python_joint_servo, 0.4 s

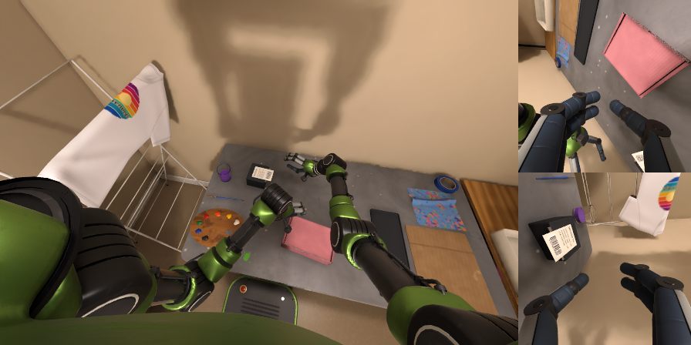R joints -3 31 49 33 -66 -80, 707 -14 1000, 33 91 -27, 2 27 96, 44, tips 0 -31 146, 12 30 147, -12 30 146. L joints -35 -3 115 -1 -105 -30, 429 -79 1041, 35 -61 -71, -26 66 -70, 13, tips 0 16 146, 12 -15 146, -12 -15 146. Torso joints 791. Base. Camera 104 6 1785, 54 12 -83, 21 -98 -1
right.servo_j([-0.052, 0.536, 0.847, 0.583, -1.144, -1.394])
right.gripper.move(0.044)
right.move_thumb(0.000, -0.031, 0.146)
right.move_index(0.012, 0.030, 0.147)
right.move_middle(-0.012, 0.030, 0.146)
left.servo_j([-0.619, -0.047, 1.999, -0.021, -1.840, -0.520])
left.gripper.move(0.013)
left.move_thumb(0.000, 0.016, 0.146)
left.move_index(0.012, -0.015, 0.146)
left.move_middle(-0.012, -0.015, 0.146)
torso.move(0.791)
base.move(0.000, 0.000, 0.000)

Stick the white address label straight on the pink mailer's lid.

right.servo_j([-0.051, 0.536, 0.847, 0.584, -1.144, -1.396])
left.servo_j([-0.621, -0.046, 1.998, -0.022, -1.840, -0.518])
left.move_thumb(0.000, 0.015, 0.146)
base.move(0.000, 0.001, 0.001)
